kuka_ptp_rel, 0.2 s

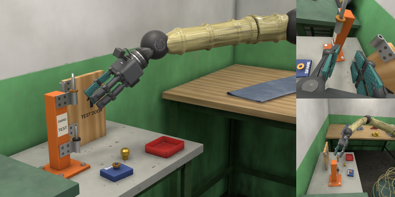R joints 103 41 79 103 107 31 -15, 822 36 190, 33 74 -58, 93 -36 7, 38. Torso joints 485. Camera -120 894 555, 63 -72 -28, -76 -65 -1

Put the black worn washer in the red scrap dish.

PTP_REL {A1 0.97, A2 -0.51, A3 -5.34, A4 3.41, A5 -11.25, A6 -10.01, A7 13.50}
